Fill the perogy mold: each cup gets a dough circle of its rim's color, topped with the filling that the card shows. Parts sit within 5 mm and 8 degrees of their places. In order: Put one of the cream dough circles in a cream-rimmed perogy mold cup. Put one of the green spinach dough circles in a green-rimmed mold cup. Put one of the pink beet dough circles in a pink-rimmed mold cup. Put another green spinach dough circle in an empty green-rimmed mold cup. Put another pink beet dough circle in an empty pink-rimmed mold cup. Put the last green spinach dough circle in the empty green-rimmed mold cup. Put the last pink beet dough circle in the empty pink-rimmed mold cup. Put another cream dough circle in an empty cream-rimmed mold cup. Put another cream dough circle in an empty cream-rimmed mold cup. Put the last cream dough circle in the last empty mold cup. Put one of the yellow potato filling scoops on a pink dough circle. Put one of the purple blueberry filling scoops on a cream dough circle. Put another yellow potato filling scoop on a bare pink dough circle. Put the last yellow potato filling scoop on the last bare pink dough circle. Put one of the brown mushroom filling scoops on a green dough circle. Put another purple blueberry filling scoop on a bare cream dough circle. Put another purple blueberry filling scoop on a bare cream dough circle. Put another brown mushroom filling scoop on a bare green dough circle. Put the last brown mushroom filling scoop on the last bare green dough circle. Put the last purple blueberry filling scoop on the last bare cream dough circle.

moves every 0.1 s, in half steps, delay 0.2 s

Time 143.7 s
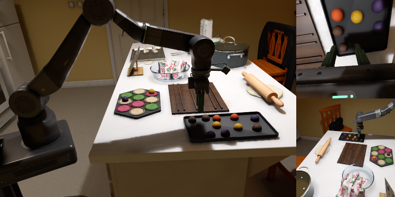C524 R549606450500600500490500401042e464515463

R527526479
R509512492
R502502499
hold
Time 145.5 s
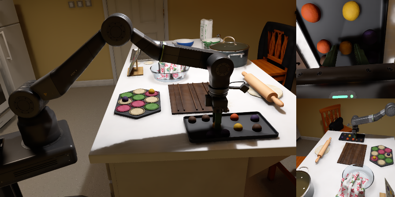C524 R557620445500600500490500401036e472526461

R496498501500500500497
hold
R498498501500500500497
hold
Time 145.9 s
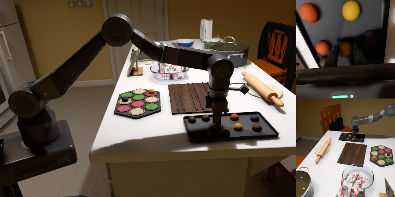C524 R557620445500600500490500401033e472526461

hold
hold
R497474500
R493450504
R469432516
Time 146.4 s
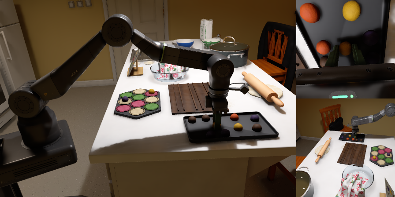C524 R557618445500600500490500401030e472526461

R442432531
R420442542
R408460547
R404472551
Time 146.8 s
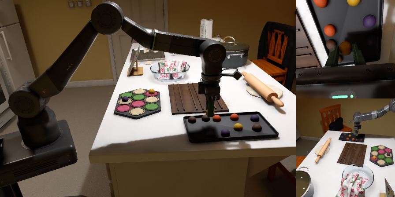C524 R543604452500600500490500401030e461511463

R402478552
R401484550
R401488550
R401492550
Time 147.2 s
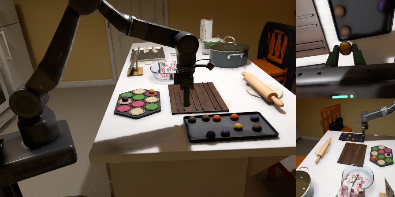C524 R525600461500600500489500401030e444497468

R401494553
R401496553500500500500
R401500550
R401504550
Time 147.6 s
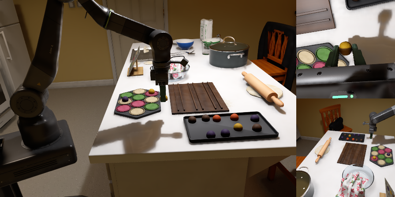C524 R504599473500600500489500401030e428487471

R401506550
R401510550
R404514548
R410522546
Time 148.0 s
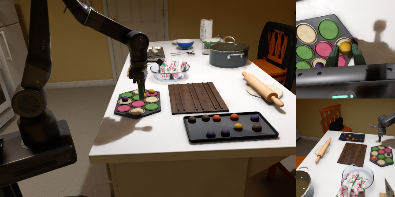C524 R482601484501600500489500401030e413482473

R420528542
R442528531
R465526517
R484516506
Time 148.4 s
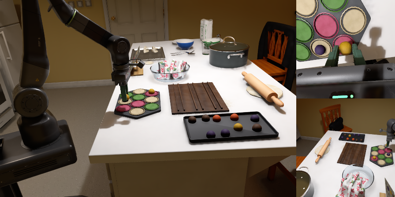C524 R465607492501600500489500401030e405480475

R496506501
hold
hold
hold
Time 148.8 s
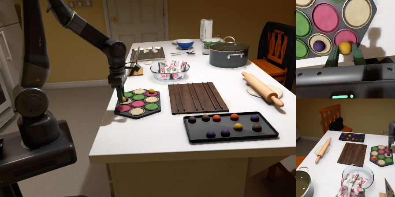C524 R463609493500600500489500401030e406480476

hold
hold
R502500499
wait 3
R499516498
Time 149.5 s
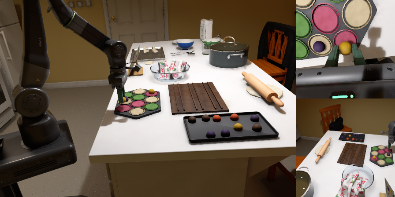C524 R464609493500600500489500401030e406480476

R500534500
R500536500
R499526498500500500512
R499514498
R499506498
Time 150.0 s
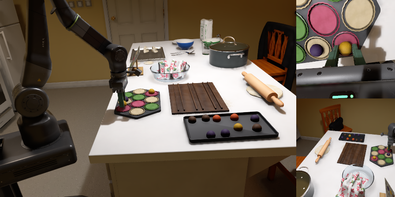C524 R464616493500600500489500401030e411482479

R500502500
hold
hold
hold
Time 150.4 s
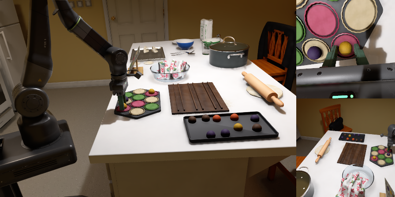C524 R464617493500600500489500401042e412483480

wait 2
R497476500
R503456497
R530446482
R562450468499500498500
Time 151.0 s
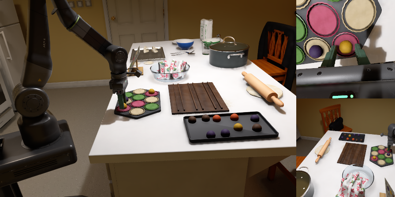C524 R464612493500600500489500401042e409481478

R581462459
R589476456
R593484455
R593486455500500497500
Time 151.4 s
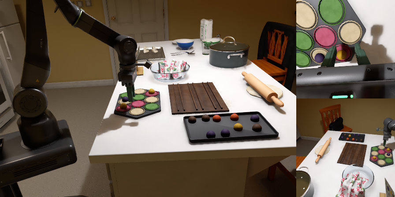C524 R480604485501600500490500401042e413482474

R592490453
R590492454
R590494454499500498500
R592496453
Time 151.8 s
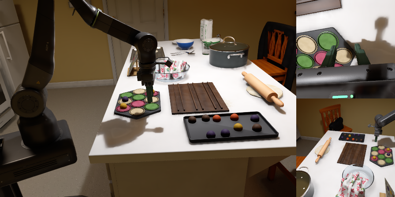C524 R504601474501600500490500401042e427487472

R592498453499500496500
R592498453
R590500454
R590502454
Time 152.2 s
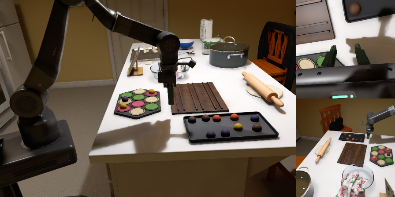C524 R524601464503600500490500401042e441495469

R591504456500500497500
R590504454
R590506454
R590510454497500497500
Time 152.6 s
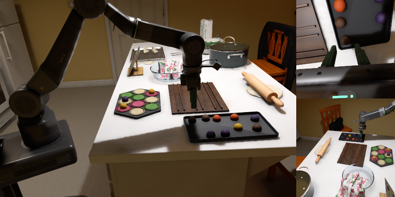C524 R542602455504600500490500401042e456506465

R590514454
R588516459500500497500
R584522460
R574526463
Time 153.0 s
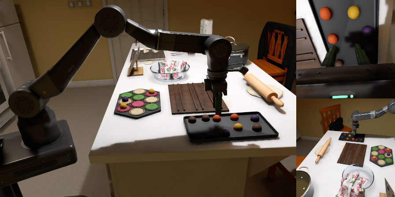C524 R562605445504600499490500401042e471525461

R552526474
R531522484
R513510494
R503502500
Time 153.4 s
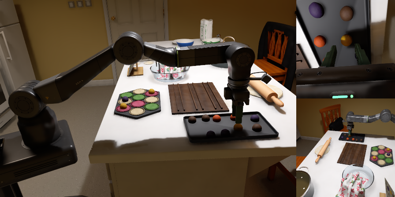C524 R575612439505600500490500401042e481545458

hold
hold
hold
hold
hold
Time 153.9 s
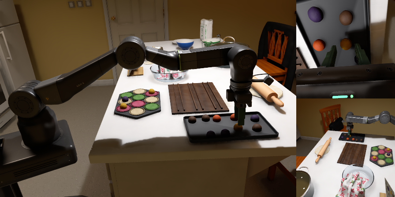C524 R576612439505600500490500401042e482546458

R494496502
hold
R497496503
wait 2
R497516500
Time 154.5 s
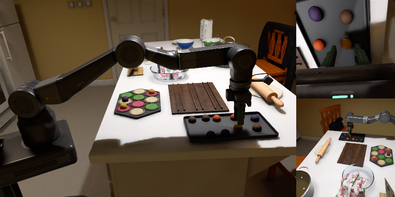C524 R575612439505600500490500401042e482545458

R497532500499500498497
R497536500
R497526500
R497514500
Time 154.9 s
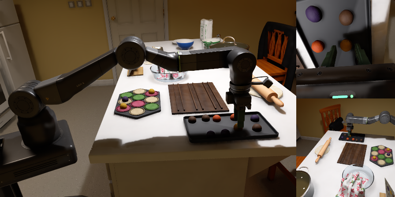C524 R575616439505600499490500401042e482546458

R496506501
R496500501500500500497
hold
R498498501500500500497
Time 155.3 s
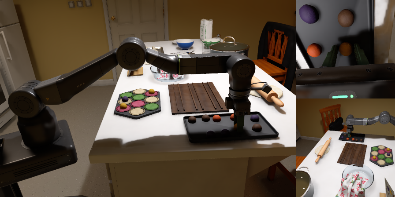C524 R575620439505600499490500401036e482546458

hold
R497498500500500500497
hold
hold
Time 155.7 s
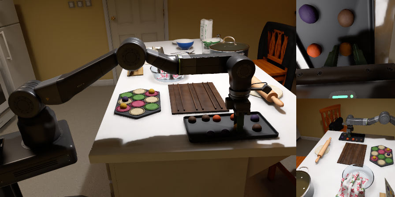C524 R575620439505600499490500401031e482547458

R497498503
hold
hold
R497476500
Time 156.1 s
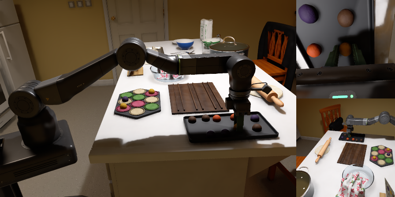C524 R575620439505600499490500401030e482547458

R493452504
R472434519
R446430536
R425440548
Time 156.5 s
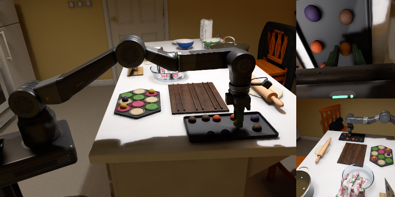C524 R573612441505600499490500401030e479540459

R415460554
R413474559
R412478560
R409482560
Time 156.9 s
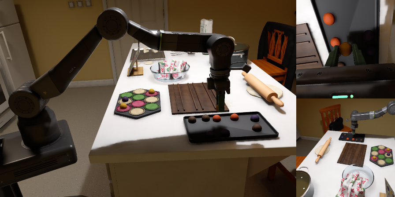C524 R556602452506600499490500401030e465516464

R409486560
R409490560
R410492561
R410494561
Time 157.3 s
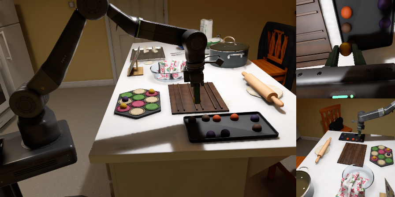C524 R534599466506600499490500401030e449501470

R409498560
R409500560
R409502560
R409504560
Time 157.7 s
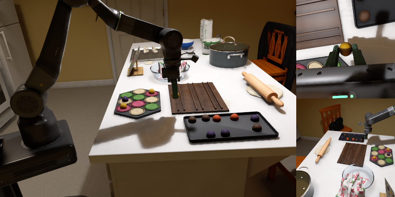C524 R517599478506600499490500401030e435492474

R410506558
R410510558
R413516559
R418522555
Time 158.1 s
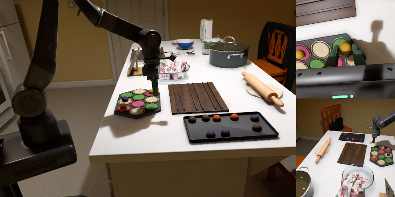C524 R495602492506600499490500401030e422486478

R425526548
R445528534
R467524520
R487514509
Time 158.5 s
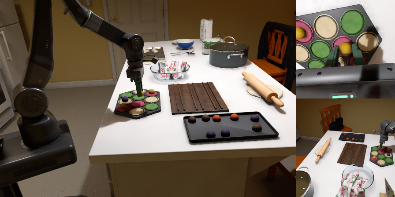C524 R482607501506600499490499401030e415484482

R496504501
hold
hold
hold
hold
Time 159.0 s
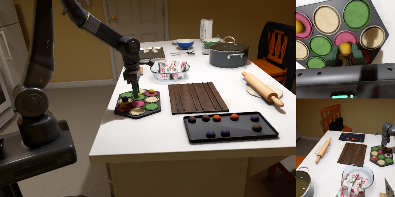C524 R480609502505600499490500401030e416484482

R500500497
hold
R499500498
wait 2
R499516498
R500532500
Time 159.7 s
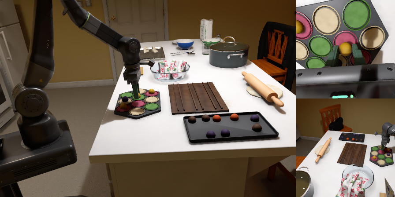C524 R480609502505600499490500401030e416484482

R500534500
R497526500500500500511
R497516500
R499506498
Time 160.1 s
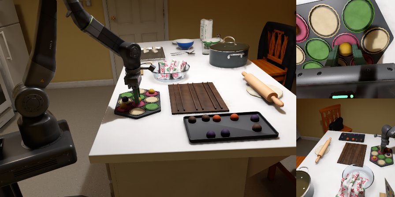C524 R480616502505600499490500401030e420487485

hold
hold
hold
hold
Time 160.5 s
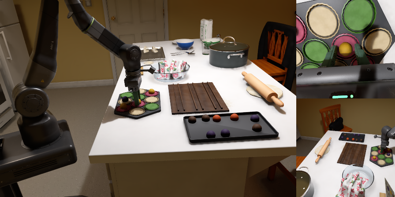C524 R480617502505600499490500401041e421487486

hold
R497476500
R503454495502500499497
R528446474500506500500
R558450451500510503500
R576464438500512503500
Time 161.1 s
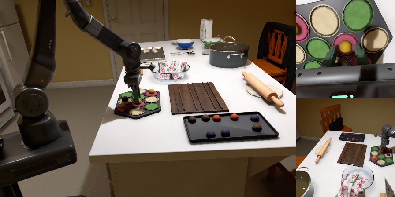C524 R481610501505600500489500401041e418485482

R582480433500514503500
R583490431500514503500
R583494431501512502500
R582498430501512502500
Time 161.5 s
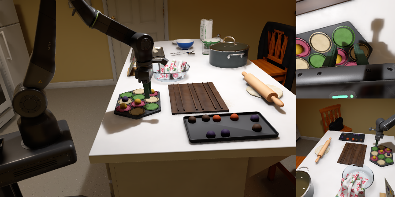C524 R498604488503600499480500402038e427488477

R582502430500514503500
R582508433498514501500
R580514434500512500500
R574520436500508500500
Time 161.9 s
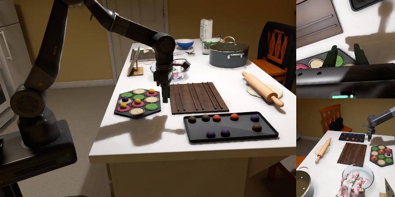C524 R517604473500600500470500405038e441495472

R567526443
R548528461
R527526477
R511516491
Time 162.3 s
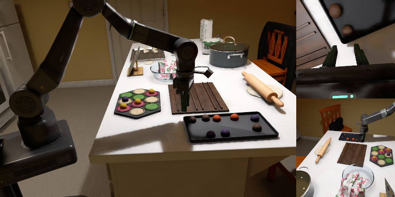C524 R534610459500600500465500406038e454505467

hold
hold
hold
hold
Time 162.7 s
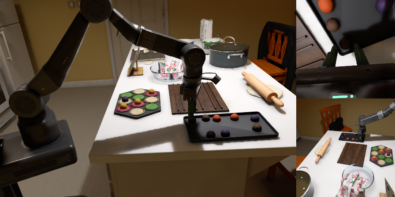C524 R536612457500600500465500406038e456507467

hold
R497498503
hold
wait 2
R497502500500500500503
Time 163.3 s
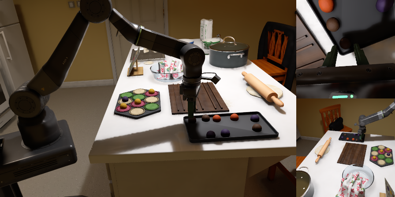C524 R536612458500600500465500406038e456507467

R497506500
R497514500
R498518501
R498518501
R497514500
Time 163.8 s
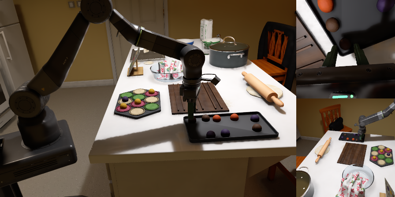C524 R536615458500600500465500406038e457508467

R493506492
R491500484
R490498479
R490498482
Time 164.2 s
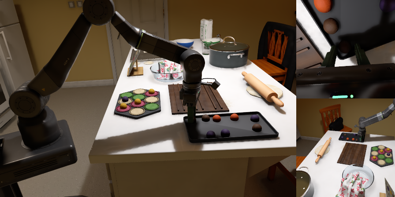C524 R535617456500600500465500406041e458508466

R492500491
R497504500500500500497
R500510506
R502512509500500500496
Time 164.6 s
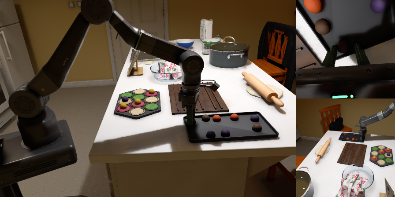C524 R534617454500600500465500406041e457508465

R500508506
R500504503500500500497
hold
R498498501500500500497
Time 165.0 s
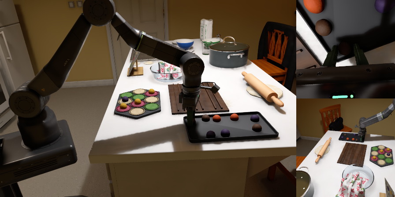C524 R535620455500600500465500406034e459509466

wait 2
R497498500
hold
R497498500499500498497
R498498501499500498496
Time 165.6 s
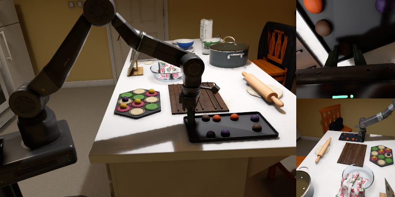C524 R535620455500600500465500406031e459509466

hold
hold
hold
R497498500500500500496
